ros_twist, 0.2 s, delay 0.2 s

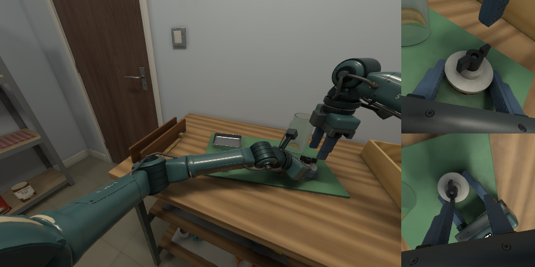R 571 -159 938, 1 0 -100, -99 -14 -1, 44. L 597 -154 848, 56 -70 -44, -78 -62 0, 61. Base. Camera 114 32 1197, 81 31 -50, 36 -93 0

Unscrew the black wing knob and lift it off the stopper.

right_twist: {linear: {x: -0.003, y: 0.007, z: -0.095}, angular: {x: 0.02, y: 0.01, z: -0.17}}
right_gripper: {position: 0.044}
left_twist: {linear: {x: -0.054, y: 0.000, z: -0.002}, angular: {x: 0.00, y: 0.00, z: 0.00}}
left_gripper: {position: 0.046}
cmd_vel: {linear: {x: 0.000, y: 0.000}, angular: {z: 0.00}}
